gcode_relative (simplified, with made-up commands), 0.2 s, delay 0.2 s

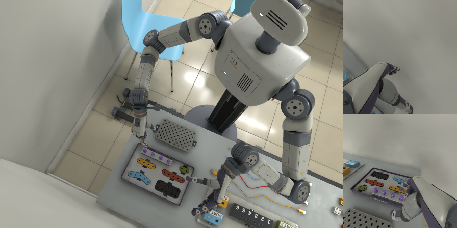R 501 -99 137, -19 46 -87, 92 39 0, 41, tips 15 8 124, 15 85 126, 6 44 74, -10 41 66, -22 39 60. L 568 214 441, 82 -53 -19, -45 -82 35, 96, tips 15 12 123, 21 -106 124, 4 -106 125, -13 -107 122, -28 -104 102. Base. Camera 695 161 1312, -28 -23 -93, -76 65 7

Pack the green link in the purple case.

G4 P0
